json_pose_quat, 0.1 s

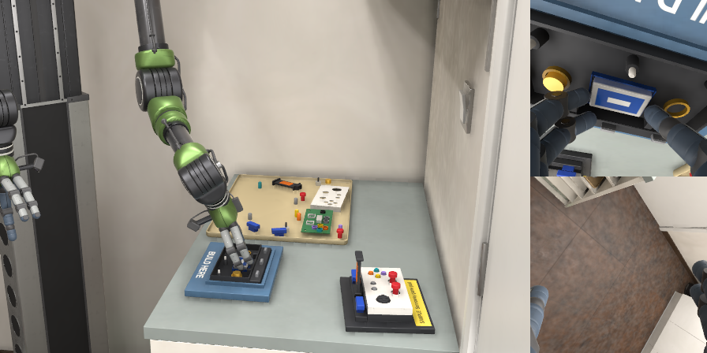R 310 -222 1003, 58 0 -82, 82 0 58, 126, tips 0 -75 146, 12 74 147, -12 74 147. L 501 200 874, 28 27 -92, -78 62 -6, 46, tips 0 33 146, 12 -34 147, -12 -27 146. Base. Camera 1600 -653 1534, -73 61 -32, 64 77 0
{"right": {"position": [0.310, -0.222, 1.003], "rotation": [0.215, 0.675, 0.673, 0.213], "gripper": 0.126, "thumb": [0.000, -0.075, 0.146], "index": [0.012, 0.074, 0.147], "middle": [-0.012, 0.074, 0.147]}, "left": {"position": [0.501, 0.200, 0.874], "rotation": [0.189, -0.433, 0.879, 0.061], "gripper": 0.046, "thumb": [0.000, 0.033, 0.146], "index": [0.012, -0.034, 0.147], "middle": [-0.012, -0.027, 0.146]}, "base": [0.000, 0.000, 0.000]}

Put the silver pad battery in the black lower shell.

{"left": {"gripper": 0.056, "thumb": [0.000, 0.038, 0.146], "index": [0.012, -0.039, 0.146], "middle": [-0.012, -0.035, 0.146]}}
